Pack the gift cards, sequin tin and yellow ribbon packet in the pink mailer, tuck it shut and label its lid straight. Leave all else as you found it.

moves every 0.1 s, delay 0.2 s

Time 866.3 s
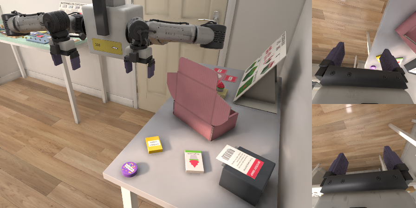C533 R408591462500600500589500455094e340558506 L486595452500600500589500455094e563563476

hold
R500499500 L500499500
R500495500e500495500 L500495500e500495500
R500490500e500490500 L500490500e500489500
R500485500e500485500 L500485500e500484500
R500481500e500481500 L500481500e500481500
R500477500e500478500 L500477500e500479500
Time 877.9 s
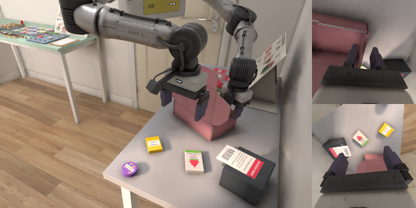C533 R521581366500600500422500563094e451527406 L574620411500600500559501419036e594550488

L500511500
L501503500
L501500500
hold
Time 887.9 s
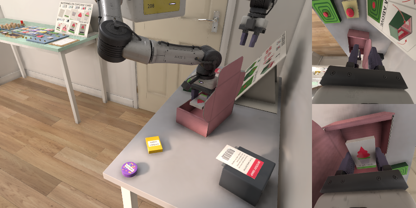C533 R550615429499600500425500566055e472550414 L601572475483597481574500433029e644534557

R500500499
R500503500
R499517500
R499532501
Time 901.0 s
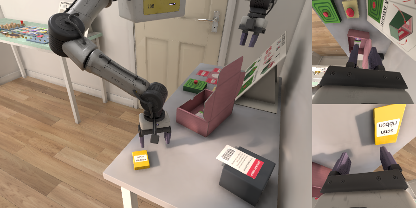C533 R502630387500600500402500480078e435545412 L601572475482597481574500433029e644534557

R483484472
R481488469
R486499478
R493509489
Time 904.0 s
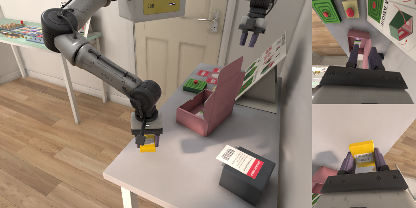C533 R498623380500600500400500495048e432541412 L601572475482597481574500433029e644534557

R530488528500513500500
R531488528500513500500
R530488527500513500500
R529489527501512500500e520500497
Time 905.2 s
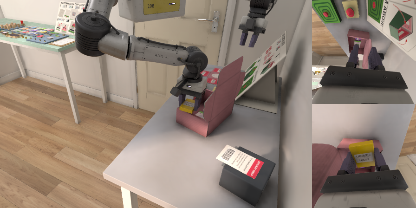C533 R536611416500600500414500551048e458544410 L601572475483597481574500433029e644534557

R520511519500510500500
R513514512500507500500
R506510506
R502504502
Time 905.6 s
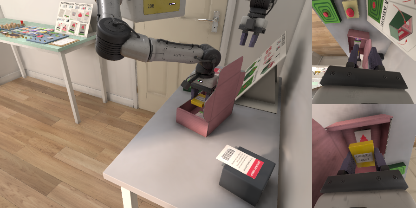C533 R549613428500600500424500565048e471548413 L601572475483597481574500433029e644534557

hold
hold
R500514500
R500529500
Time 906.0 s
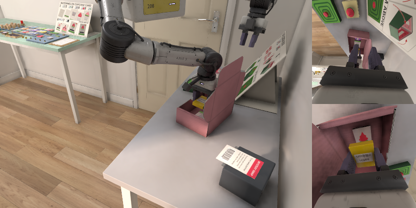C533 R550616429500600500426499567048e473550414 L601572475482597481574500433029e644534557

R500535501
R500532500
R500525500
R500515500499500499513
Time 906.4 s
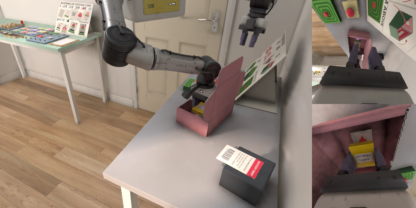C533 R550626429500600501426499567048e474555416 L601572475483597481574500433029e644534557

R500507500
hold
hold
hold
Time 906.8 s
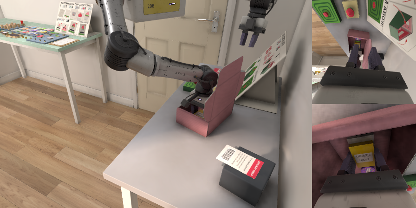C533 R550634429500600500426500567050e474559418 L601572475483597481574500433029e644534557

hold
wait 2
R500482500
R500465500500500500469
R500457499e496477488
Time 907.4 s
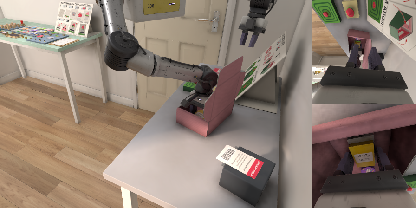C533 R550634429500600500426500567061e474559418 L601572475482597481574500433029e644534557

R498459502
R494460506
R491464508
R493477505
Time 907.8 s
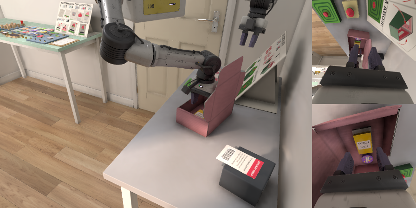C533 R550617430501600500426501567057e472550414 L601572475482597481574500433029e644534557

hold
hold
hold
B499499499
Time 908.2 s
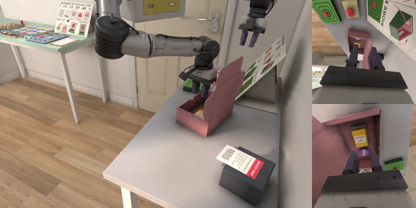C533 R547607432501600500426501567030e469546412 L600572475482597481574500433029e644534557

B491495497
B479488493
B468481489
B463479487
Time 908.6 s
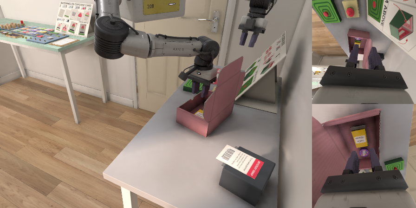C533 R546607432501600500426501567030e468546413 L600572475483597481574500432029e643534557

B469482489
R503500501500500500500 B483490494
hold
R505498498
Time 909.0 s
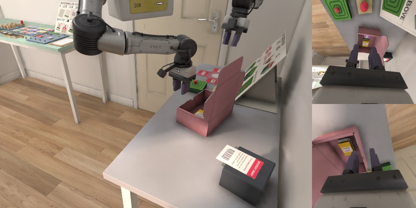C533 R527607438500600500428500570030e449546421 L581573479482597482571500430029e629534559

hold
hold
hold
hold
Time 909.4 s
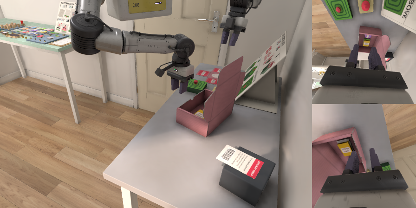C533 R527607438500600500429500570030e448546422 L581572479482597481571500430029e628534560

R500500500
hold
hold
R501498497
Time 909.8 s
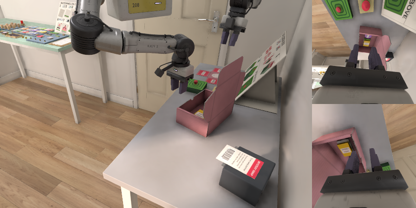C533 R527607438500600500429500570030e448546422 L581572479482597481571500430029e628534560

R506485483502500498500
R511472468504499496500
R512466460505499496500
R513466461505499496500 L502501497
